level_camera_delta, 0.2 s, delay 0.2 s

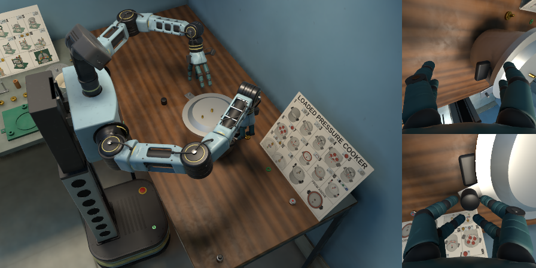R 158 1083 873, -1 100 6, -29 -6 95, 36, tips 19 -25 130, 19 26 131, -19 14 128, -19 -15 128. L -8 1097 1176, 10 90 -42, 45 -42 -79, 112, tips 18 66 131, 19 -66 131, -19 -66 131, -19 66 131. Base. Camera 1282, 0 78 62, 100 0 0

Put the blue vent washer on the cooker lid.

R499460500500500500503t500498500i500501500m500513503r500487503 L500500500t500499500i500500500m500500500r500500500 B500500500
